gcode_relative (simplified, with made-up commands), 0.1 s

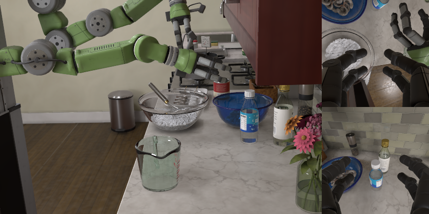R 739 121 251, 84 41 -34, 44 -90 0, 86, tips 18 -51 146, 18 51 147, -18 51 147, -18 -51 147. L 597 225 304, 24 -32 -92, 21 -91 37, 29, tips 18 23 147, 18 -22 147, -18 -22 147, -18 22 147. Camera 1004 -1133 542, -34 89 -30, 94 34 -5

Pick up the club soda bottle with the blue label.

T1 G91 G1 X-0.1 Y-0.1 Z-8.8 A0.0 B0.0 C0.0 S86.3
T2 G91 G1 X-0.1 Y-0.1 Z-8.8 A0.0 B0.0 C0.0 S29.2
